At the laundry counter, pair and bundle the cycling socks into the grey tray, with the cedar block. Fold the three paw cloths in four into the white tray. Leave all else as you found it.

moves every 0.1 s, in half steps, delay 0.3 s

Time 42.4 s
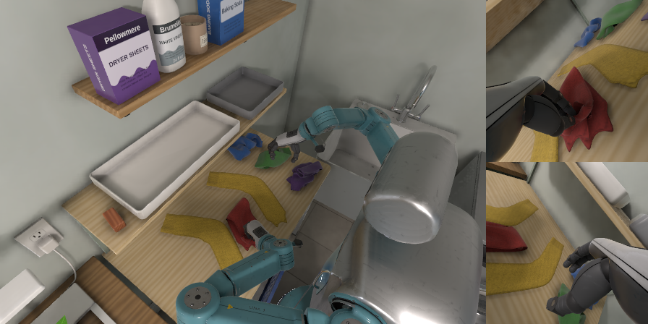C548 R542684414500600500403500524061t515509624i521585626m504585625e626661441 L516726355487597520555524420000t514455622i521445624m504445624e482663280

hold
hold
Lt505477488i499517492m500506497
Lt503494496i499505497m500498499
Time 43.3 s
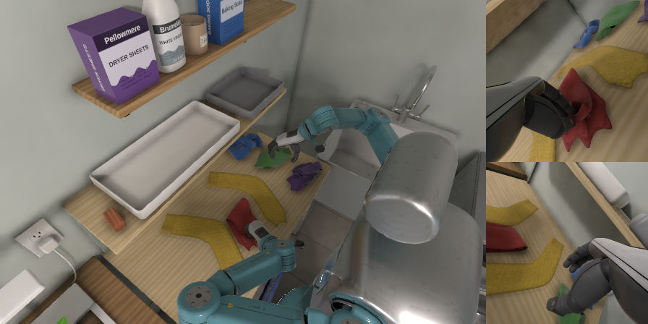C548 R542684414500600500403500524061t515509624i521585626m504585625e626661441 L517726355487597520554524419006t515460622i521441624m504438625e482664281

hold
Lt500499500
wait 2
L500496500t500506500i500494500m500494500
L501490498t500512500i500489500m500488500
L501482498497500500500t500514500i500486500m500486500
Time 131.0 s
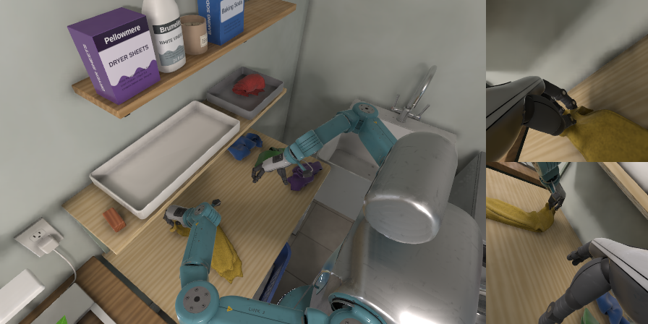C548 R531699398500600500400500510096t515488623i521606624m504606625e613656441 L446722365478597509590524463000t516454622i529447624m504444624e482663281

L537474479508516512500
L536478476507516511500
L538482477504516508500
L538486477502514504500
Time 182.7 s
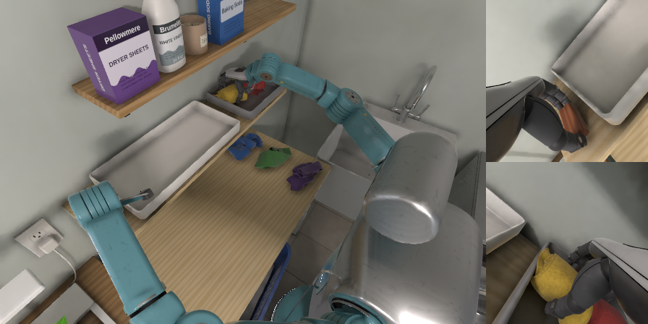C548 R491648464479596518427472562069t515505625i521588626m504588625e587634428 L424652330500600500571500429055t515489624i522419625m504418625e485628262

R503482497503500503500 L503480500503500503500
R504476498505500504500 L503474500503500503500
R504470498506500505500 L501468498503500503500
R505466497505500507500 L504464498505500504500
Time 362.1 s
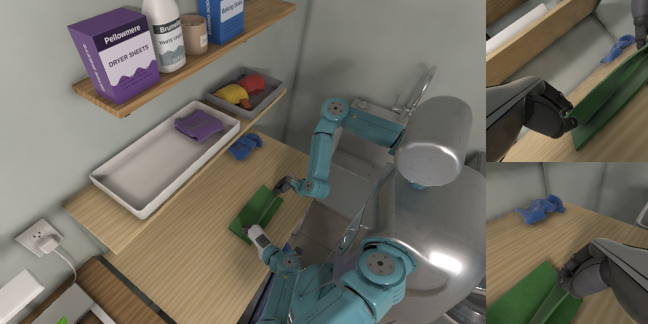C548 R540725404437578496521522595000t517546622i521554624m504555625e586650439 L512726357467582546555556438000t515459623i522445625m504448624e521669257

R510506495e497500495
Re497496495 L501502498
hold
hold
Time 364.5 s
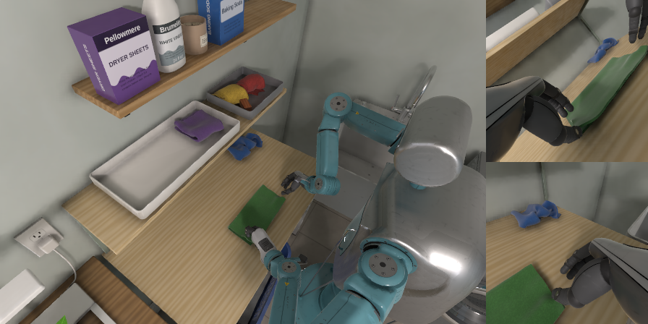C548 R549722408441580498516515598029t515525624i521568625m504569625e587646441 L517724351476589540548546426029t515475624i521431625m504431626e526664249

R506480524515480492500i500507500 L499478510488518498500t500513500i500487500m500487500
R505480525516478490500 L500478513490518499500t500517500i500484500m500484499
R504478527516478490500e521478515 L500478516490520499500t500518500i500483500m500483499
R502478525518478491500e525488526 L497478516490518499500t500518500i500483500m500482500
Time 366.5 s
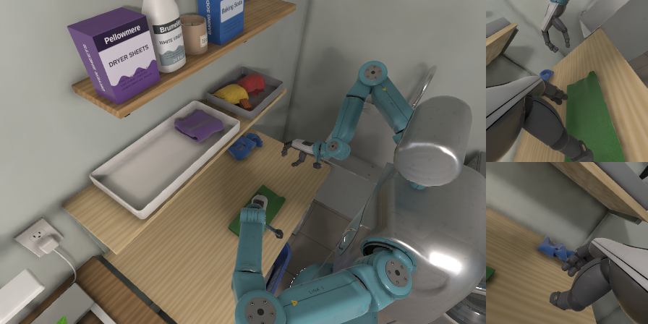C548 R554707435468594510436470570043t515518624i521576625m504576625e617626461 L519712369497599512477511403095t515508624i521398626m504398625e512645272

R499496528513476490500e550516521 L504508532492524504500
R501496524512480492500e544514516 L505508528493522502500
R499498520510482495500e540514515 L505506522494518500500
R498498514507486495500e529514512 L503504515496512499500
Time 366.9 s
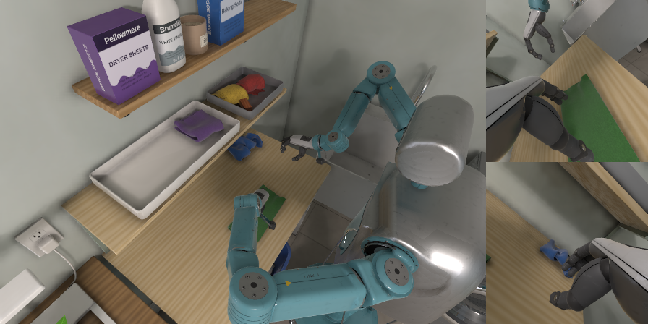C548 R554706441472595514422469554043t515518624i521576625m504576625e628629467 L520714376497600506459504409095t515508624i521398626m504398625e509645283

R501498508505492497500e516514509 L501502511497508500500
R500500503503496500500
hold
hold
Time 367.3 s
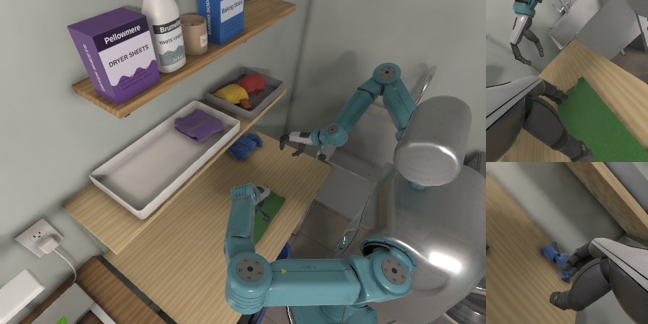C548 R554705445475595517414470542043t515518624i521576625m504576625e636632470 L521715380497600502448501414095t515508624i521398626m504398625e507647291

hold
L502506501500502500500
L503512505
L506520508498502499500
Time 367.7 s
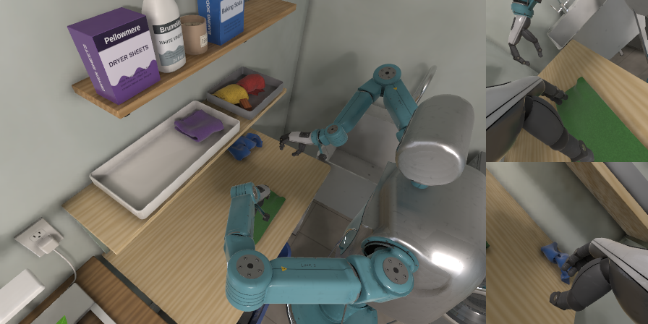C548 R554705445474595517414469541043t515518624i521576625m504576625e637634470 L521715381497600502448500415095t515508624i521398626m504398625e508646293

L509528511497502497500
L509530511497504497500
L508528512
L506524508500502497500
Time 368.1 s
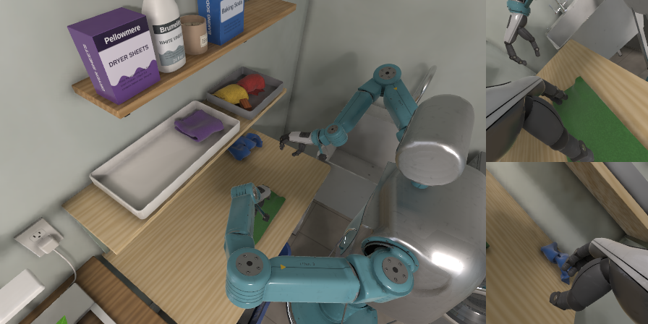C548 R554705445474595517414469541043t515518624i521576625m504576625e637634470 L522719382498600501446500416095t515508624i521398626m504398625e507648294

L505524504
L503520503
L502516501
L499512502
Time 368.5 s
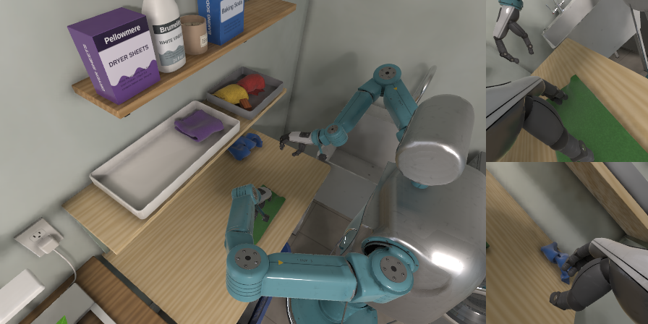C548 R554705445474595517414469541043t515518624i521576625m504576625e637634470 L524724384500600500445500417095t515508624i521398626m504398625e507652298

L500510500
hold
L500502500
hold
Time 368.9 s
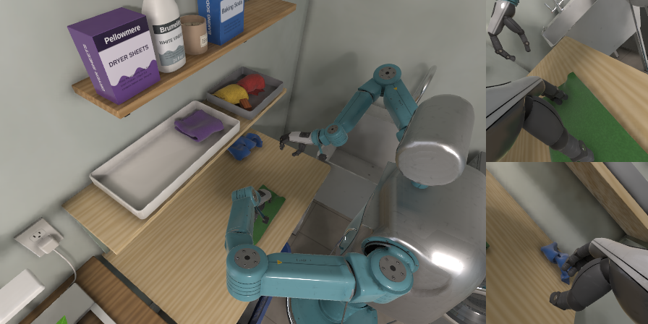C548 R554705445474595517414469541043t515518624i521576625m504576625e637634470 L524728384500600500445500417095t515508624i521398626m504398625e507654299

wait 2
L500502500
L500504500
L500506500
L500506500
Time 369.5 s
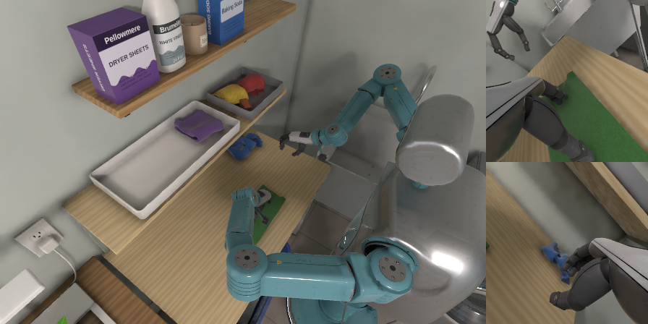C548 R554705445474595517414469541043t515518624i521576625m504576625e637634470 L524728384500600500445500417095t515508624i521398626m504398625e507655299

L500506500
hold
L500504500
Lt500498501m500503500
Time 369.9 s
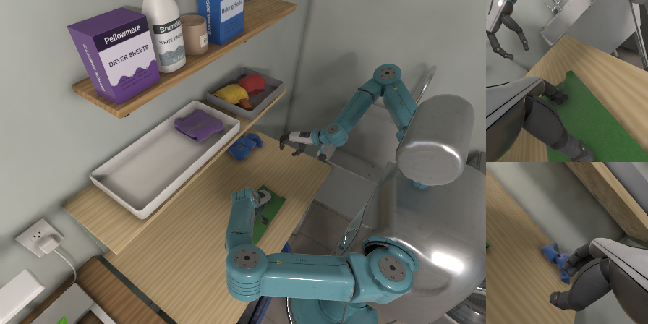C548 R554705445474595517414469541043t515518624i521576625m504576625e637634470 L524729384500600500445500417095t515508624i521398626m504398625e507655299

L500504500t500495501m500501500
Lt500489502i500504501m500503500
Lt500483503i500508502m500505501
Lt501478502i499512503m500508501
L500506497t501476501i499512502m500508501
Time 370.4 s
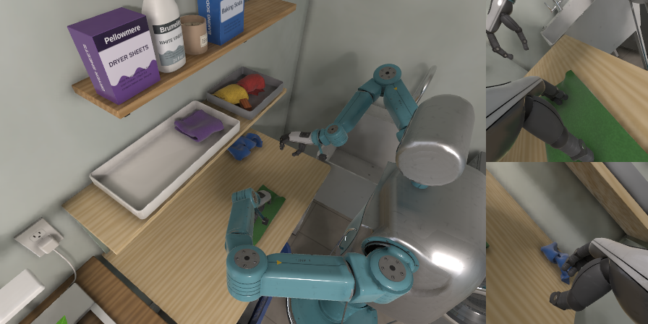C548 R554705445474595517414469541043t515518624i521576625m504576625e637634470 L524730384500600500445500417094t515507624i521398626m504398625e507656299

Lt501480499i500510501m500507500
L501506498t501486498i500510501m500505500
L500506500t501490497i500509499m500505499
Lt501483494i500520495m500517498
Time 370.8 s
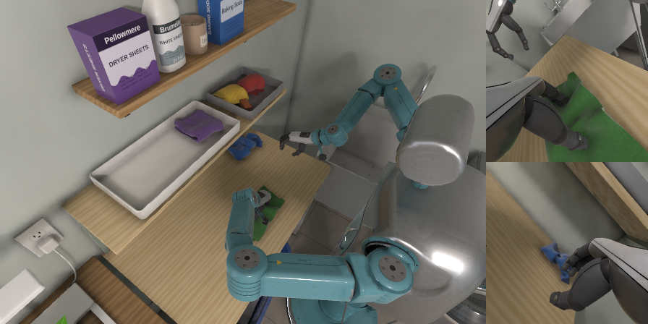C548 R554705445474595517414469541043t515518624i521576625m504576625e637634470 L524729384500600501445500417067t515488627i520408628m504405626e507655299

Lt501490496i500512497m500514499
L500504497t500501499i500505498m500507500
Lt499518502i501491500m500494501
Lt499526503i501486500m500489501
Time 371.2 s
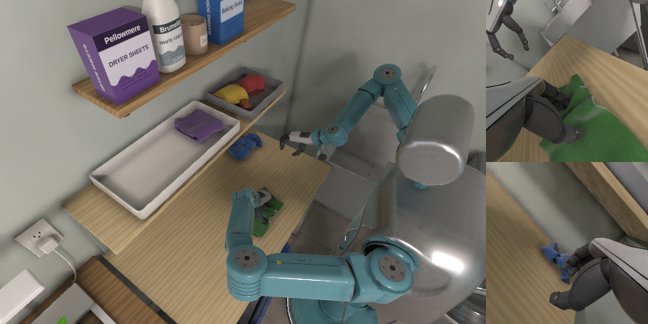C548 R554705445474595517414469541043t515518624i521576625m504576625e637634470 L524730385500600501445501417039t516472624i520420627m504415625e507656299

Lt499524501i501486500m500489500
Lt500519500i500489500m500491500
Lt500513499i500493500m500494500
Li500495499
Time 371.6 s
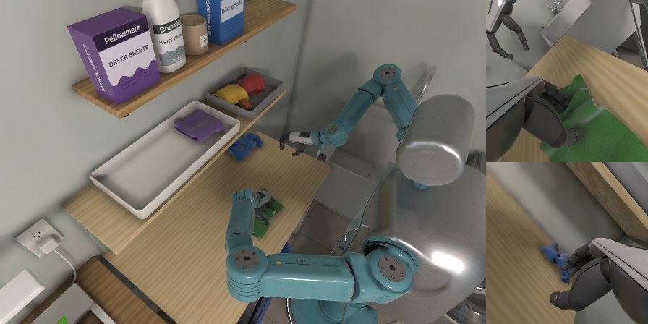C548 R554705445474595517414469541043t515518624i521576625m504576625e637634470 L524730384500600500445500417049t515482624i521419625m504417625e507656299

L500504500t500499500i500501500m500502501
Lt500494500i500505500m500505500
L500504500t500493500
Lt500493500
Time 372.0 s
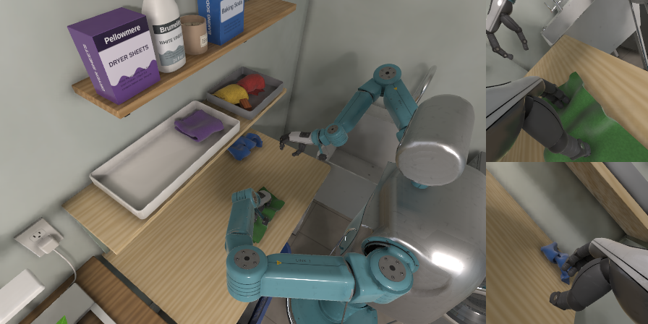C548 R554705445474595517414469541043t515518624i521576625m504576625e637634470 L524730384500600500445500417078t515501624i521408625m504408625e507656299

R500500500 Lt501489501i500507500m500504500
L498506499t501480500i500513500m500507500
Lt501475498i499517499m500510499
Lt501480497i499514499m500509499
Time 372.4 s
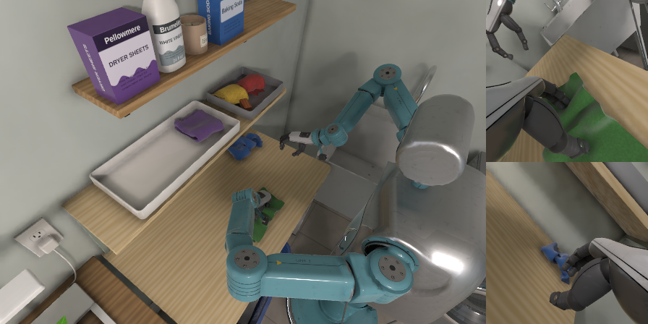C548 R554705445474595517414469541043t515518624i521576625m504576625e637634470 L524730384500600500445500417069t515496624i521412625m504412625e507656299

Lt501489498i500509499m500507500
Lt500500499i500502500m500502501
Lt499510502i501495501m500498501
Lt499515502i500491501m500495501
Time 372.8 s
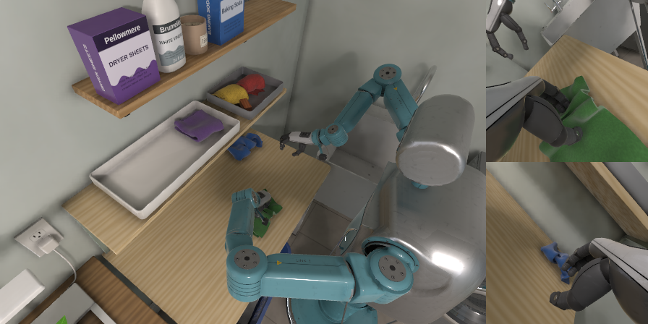C548 R554705445474595517414469541043t515518624i521576625m504576625e637634470 L524730384500600500445500417034t516473623i520427625m504421624e507656299

Lt499515502i500490501
Lt500512501i500491500m500496501
Lt500509500m500497500
Li501495499m500497500
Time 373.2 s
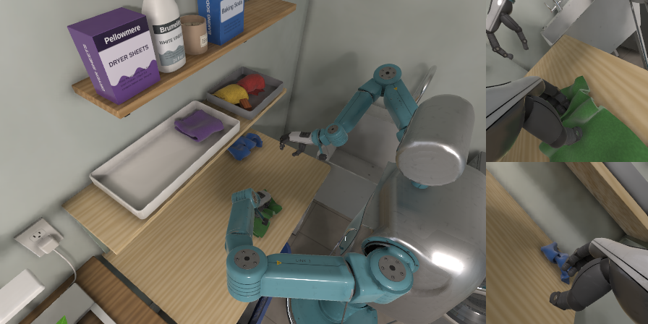C548 R554705445474595517414469541043t515518624i521576625m504576625e637634470 L524730384500600501445500417040t515479624i521425625m504422625e507656299

L500504500t500499500i500501500m500501500
Lt501491500i500504500m500502500
L501506498t501482498i500510499m500506499
Lt502474495i500515498m500508498
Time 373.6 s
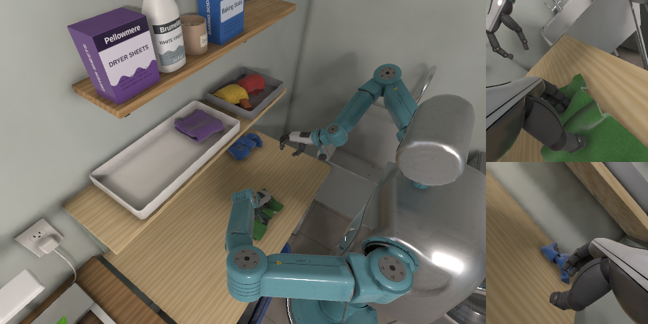C548 R554705445474595517414469541043t515518624i521576625m504576625e637634470 L524730384500600501445500417056t515490624i521418625m504419625e507656299

Lt502475494i500516497m500509498
L500504500t501485497i500511499m500508500
Lt500496500i500506500
L498504499t500501501i499504500
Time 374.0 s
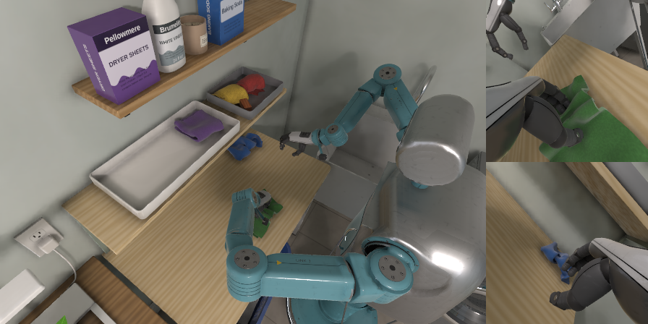C548 R554705445474595517414469541043t515518624i521576625m504576625e637634470 L524730384500600500445500417034t516474623i521427624m504424624e507656299

L498506499t500502501i499503500m500503500
Lt500503501i500502500
Lt500503501i500501500m500501500
Lt500504501i500500501
Lt500506502m500501501
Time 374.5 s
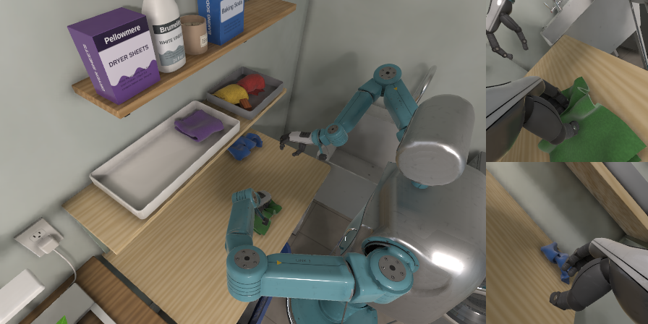C548 R554705445474595517414469541043t515518624i521576625m504576625e637634470 L524730385500600501445500417021t515468622i521432625m504431624e507656299

Lt500502501m500499501
L498506499t501496500i500503499m500501500
Lt501492499i500505499m500502500
L498504499t501491498i500506498m500503499
Lt501485496i499510497m500506499
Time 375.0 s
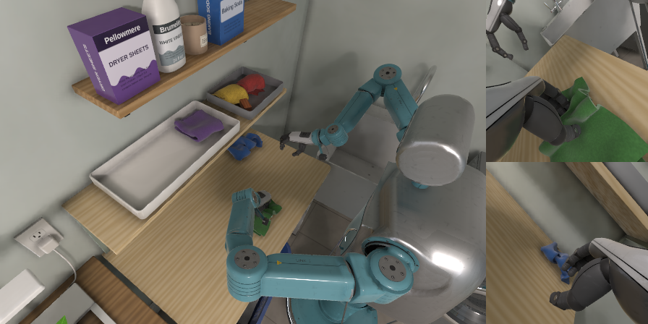C548 R554705445474595517414469541043t515518624i521576625m504576625e637634470 L524730384500600501445501417025t515471624i521433626m504431625e507656299

L500506497t502482494i499514496m500507498
Lt503481493i499514496m500507498
Lt503482493i500514496m501507498
Lt503482493i500514495
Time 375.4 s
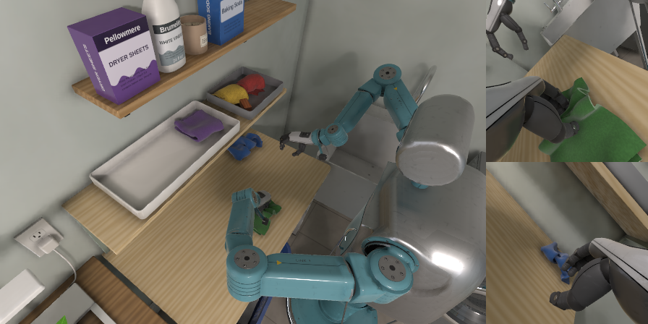C548 R554705445474595517414469541043t515518624i521576625m504576625e637634470 L524730384500600500445500417016t515465622i521435625m504434624e507656299

hold
L500506500t503482493i499514495m500507498
Lt503481493
hold
Li499515496m500507498
Li499515495
hold
Lt503480492i499515494m500508497
hold
L498504499
hold
L498506499i500515495
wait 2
Lt503482493i499514495m501507497
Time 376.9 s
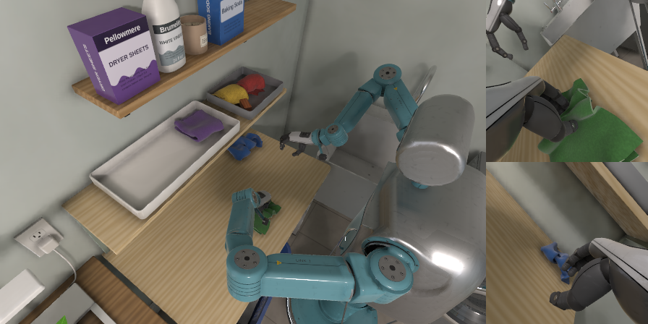C548 R554705445474595517414469541043t515518624i521576625m504576625e637634470 L524730384500600501445500417011t515463622i521438625m504436625e507656299

Lt502493498i499507498m500503499
Lt501504501i499500500m500500501
Lt500508502i500497501m500499501
Lt501508501m500499500
Lt501506501i500498500m500499500
Lt501508501i500495500m500496500
L501504498t501507501i500494500m500495501
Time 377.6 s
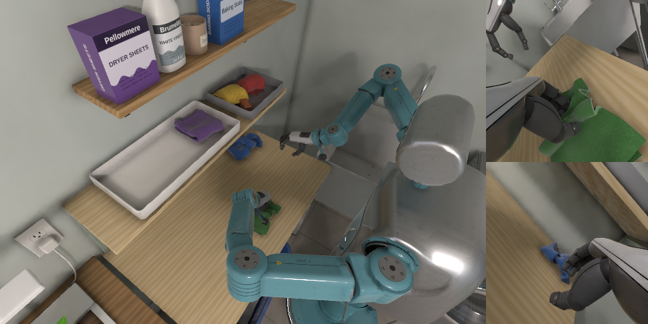C548 R554705445474595517414469541043t515518624i521576625m504576625e637634470 L524730384500600501445500417019t515469624i521435626m504435625e507656299

hold
Li500496500m500497500
L498504499t500506500i500495500m500494500
Li500495500
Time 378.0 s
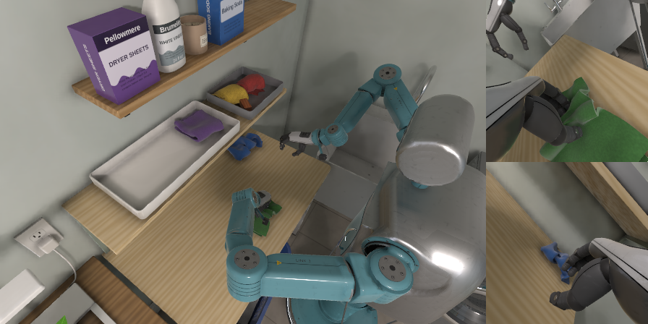C548 R554705445474595517414469541043t515518624i521576625m504576625e637634470 L524730384500600500445500417030t515476625i521431625m504432625e507656299

Li500496500
hold
Lt500505499i500495500m500495500
hold
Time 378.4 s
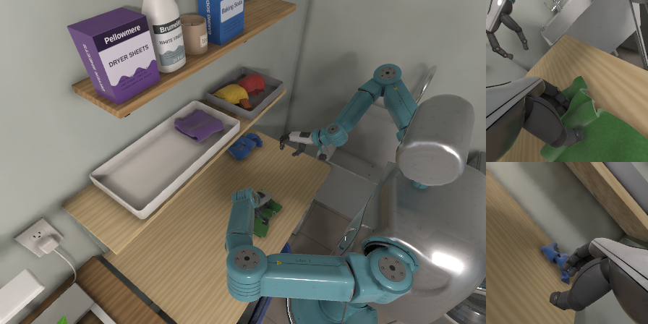C548 R554705445474595517414469541043t515518624i521576625m504576625e637634470 L524730384500600500445500417038t515480625i521427625m504427625e507656299

Lt500507499i500493500m500493500
Lt501506500
Lt501507500i500493500m501493500
Li500494500
Lt500507500i500492500m500492500
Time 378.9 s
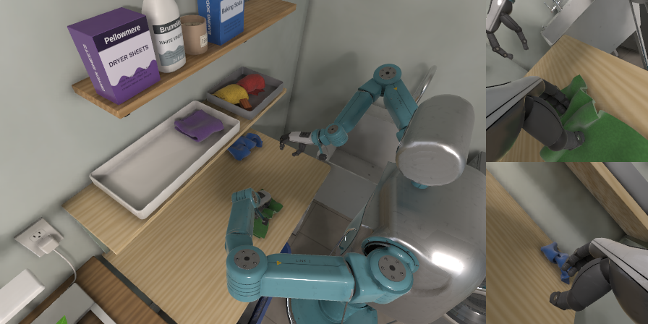C548 R554705445474595517414469541043t515518624i521576625m504576625e637634470 L524730384500600500445500417047t515485623i521422625m504422625e507656299

hold
Lt500507501i500493500m500493501
L500504500
Lt500506500i500494500m500494500
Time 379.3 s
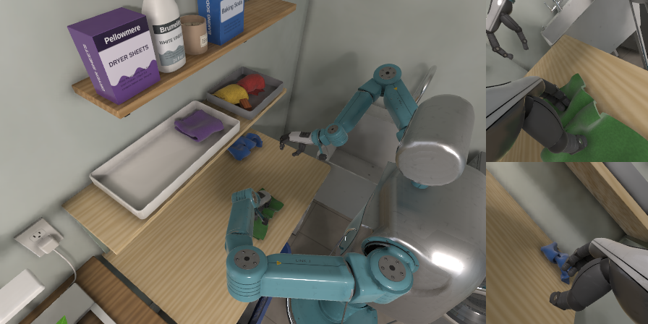C548 R554705445474595517414469541043t515518624i521576625m504576625e637634470 L524730384500600500445500417061t516491624i521415625m505415625e507656299

hold
Lt500506500i499494500m500494500
Lt500505500
Lt500507499i500495499m500494500
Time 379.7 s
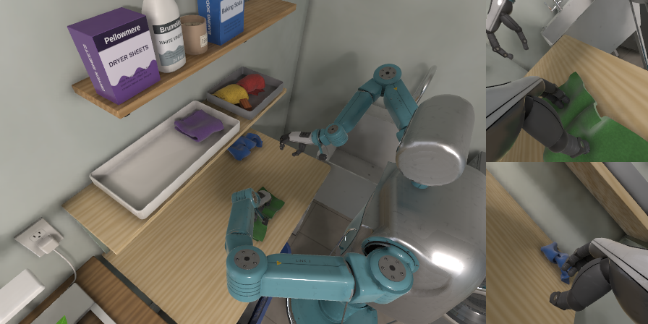C548 R554705445474595517414469541043t515518624i521576625m504576625e637634470 L524730384500600500445500417074t515497624i521409625m504409625e507656299

hold
Lt500506499i500495499m500494500
Lt500504500i500496500
L501504498t500505500i500495500m500493500
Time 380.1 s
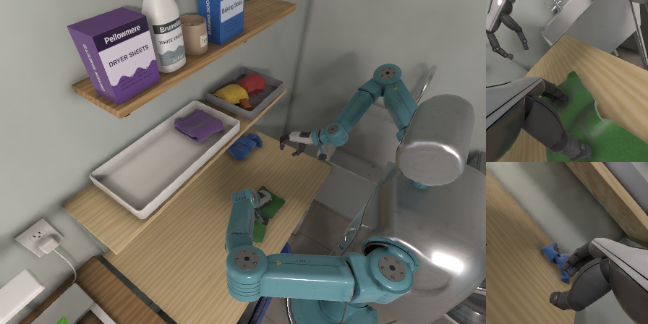C548 R554705445474595517414469541043t515518624i521576625m504576625e637634470 L524730384500600500445500417085t515503624i521403625m504403625e507656299

hold
L500504500t500504498i500496499m499494499
hold
Lm499497500
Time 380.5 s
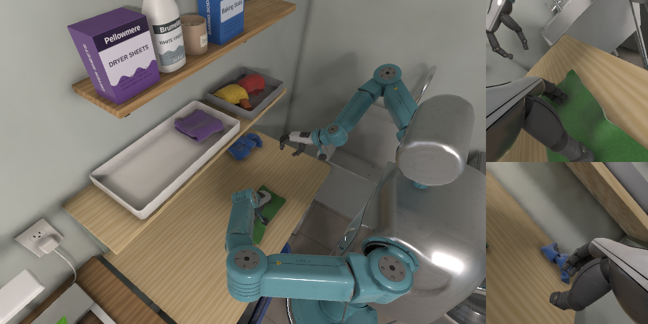C548 R554705445474595517414469541043t515518624i521576625m504576625e637634470 L524730384500600500445500417096t515509624i521397624m504398625e507656299

L500504500i501500500
Lt501499501i501502501m500499501
Lt501498501i500504501m500500501
Lt501496501i500505501m500501500
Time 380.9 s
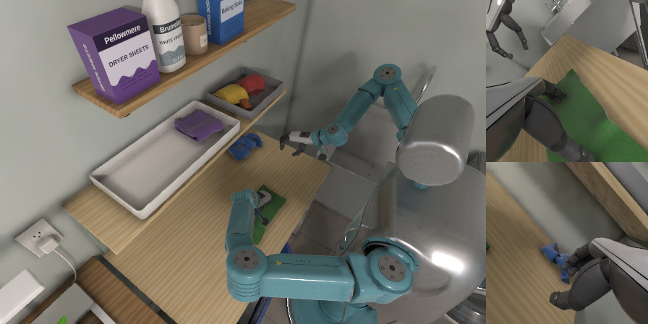C548 R554705445474595517414469541043t515518624i521576625m504576625e637634470 L524730384500600500445500417096t515512622i521394624m504394624e507656299

Lt500496501i500506502
Lt500495501i500505502m500502500
Lt500494501i500506502
Lt500495501i500506502m500502501
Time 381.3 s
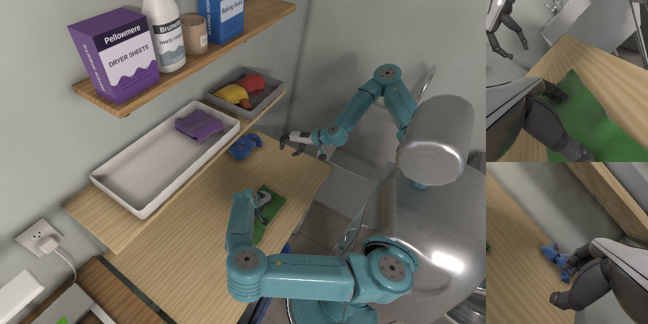C548 R554705445474595517414469541043t515518624i521576625m504576625e637634470 L524730384500600501445501417096t516510623i521398625m504394625e507656299

L500500500500500500500i500506501m501502501
L500498500m501502501
L500496497i500503500m500502500
L501492498497500500500
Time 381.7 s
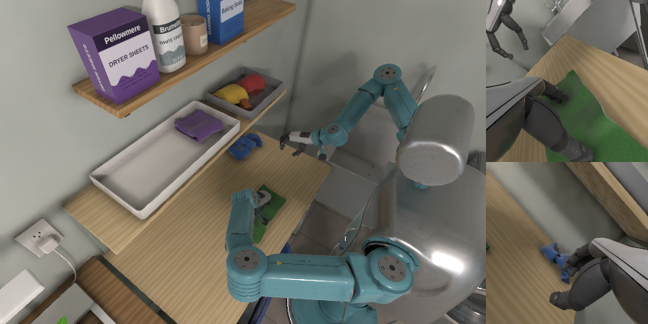C548 R554705445474595517414469541043t515518624i521576625m504576625e637634470 L524730384500600501445501417093t516506624i521401626m504396625e507656299

L500490500
L500488500t500503500i500497500
L500488500t499504500i500494499m500499500
L500492500i500494499
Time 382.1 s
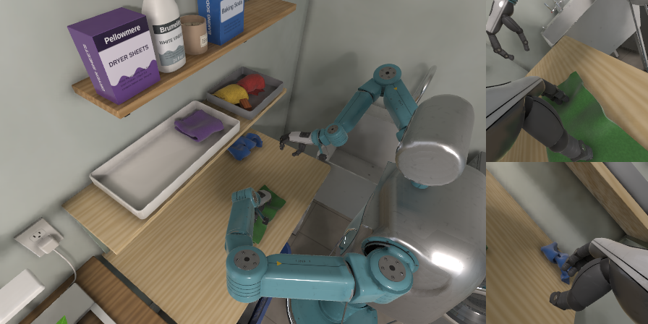C548 R554705445474595517414469541043t515518624i521576625m504576625e637634470 L524729384500600500445500417088t516504624i521405626m504398626e507655299

Lt500502500
hold
hold
L500498500t500496500i500502500m500502499
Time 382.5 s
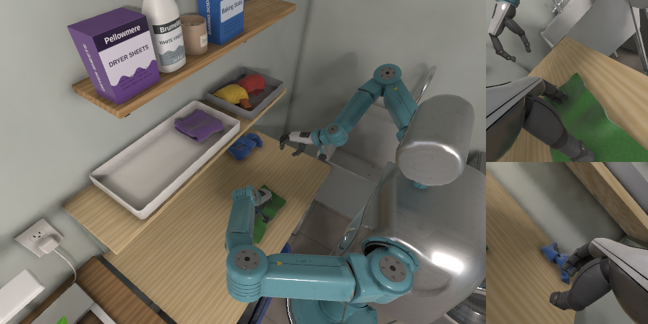C548 R554705445474595517414469541043t515518624i521576625m504576625e637634470 L524727384500600500445500417096t515508624i521398626m504397626e507654299

L502496501t500490500i500507500m500508500
L502496504t500488500i500512500m500512500
Lt500488500i500511500m500513500
L503500503t500494500i500510500m500511500
L503500503t500494500i500504500m500505500
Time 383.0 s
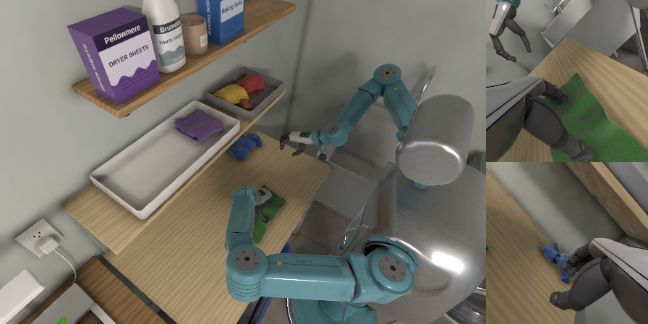C548 R554705445474595517414469541043t515518624i521576625m504576625e637634470 L524726384500600500445500417089t515504624i521401626m504400625e507654299

Li500504500m500503500
L500500503t500493500i500502500
L502500504t500499500i500501500
L503502503
